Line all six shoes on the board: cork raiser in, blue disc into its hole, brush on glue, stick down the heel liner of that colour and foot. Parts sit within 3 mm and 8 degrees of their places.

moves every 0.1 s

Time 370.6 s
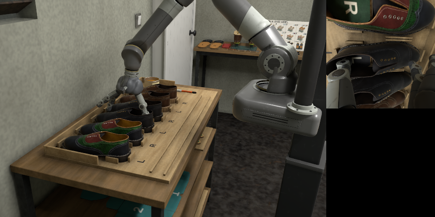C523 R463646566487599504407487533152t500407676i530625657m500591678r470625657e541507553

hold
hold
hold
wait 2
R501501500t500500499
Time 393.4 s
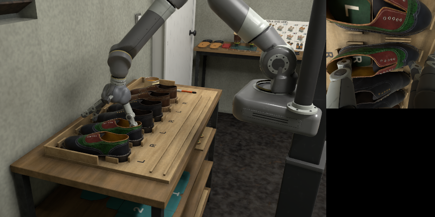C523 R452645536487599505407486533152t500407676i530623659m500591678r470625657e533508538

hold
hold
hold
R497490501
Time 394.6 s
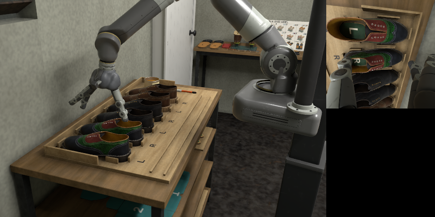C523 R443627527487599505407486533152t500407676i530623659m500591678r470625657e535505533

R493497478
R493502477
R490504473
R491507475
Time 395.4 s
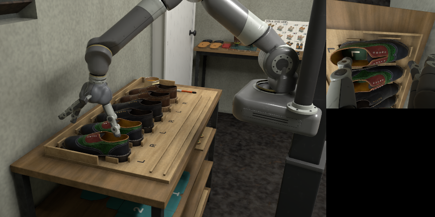C523 R438636509487599505407486533152t500407676i530623659m500591678r470625657e528511524

R510526493
R509522497
R505515499
R502508499
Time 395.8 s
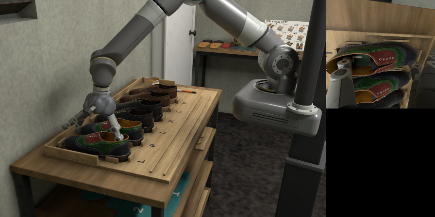C523 R442644507487599505407486533152t500407676i530623659m500590678r470625657e526514522

hold
hold
hold
hold
R497489502
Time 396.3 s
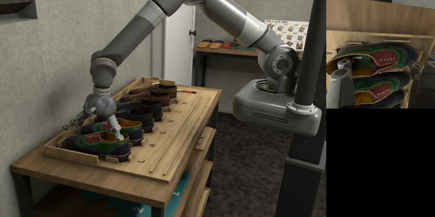C523 R442644507487599505407486533152t500407676i530623659m500590678r470625657e526514522

R494477503
R494468507
R497463511500500499500
R508455516499500498500
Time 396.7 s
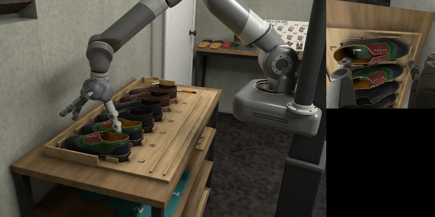C523 R440629511487599504406487533152t500407676i530623659m500590678r470625657e530509524

R522449520499500497500e530470516
R533448526499500496500
R539451530499500495500
R544459534498500495500
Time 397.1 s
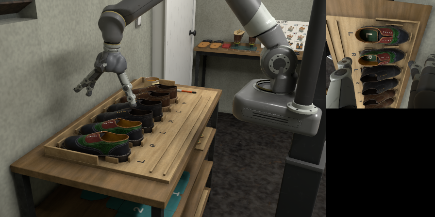C523 R455608522492600503406492533152t500407676i530623659m500590678r470625657e545495530

R547465536498500494500
R544471534498500494500
R537477528499500495500
R527486520500500496500
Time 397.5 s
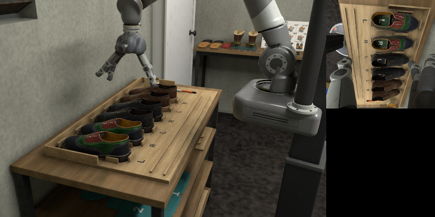C523 R472596536498600500406498533152t500407676i530623659m500590678r470625657e562486533

R517492512500500497500
R507496506
R502499502
hold
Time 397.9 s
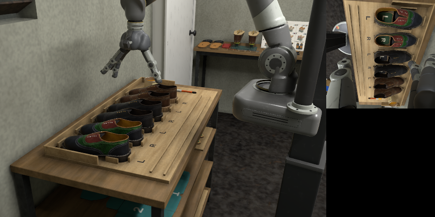C523 R475594538500600500406500533152t500407676i530623659m500590678r470625657e565484533

hold
hold
hold
hold
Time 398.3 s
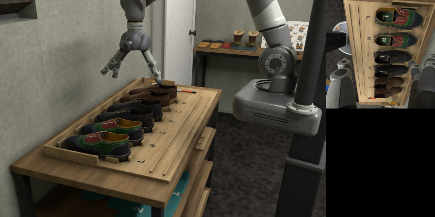C523 R475594538500600500406500533152t500407676i530623659m500590678r470625657e565484533

hold
hold
hold
hold
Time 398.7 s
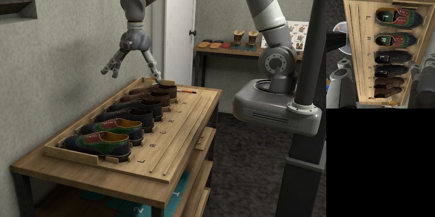C523 R475594538500600500406500533152t500407676i530623659m500590678r470625657e565484533

done
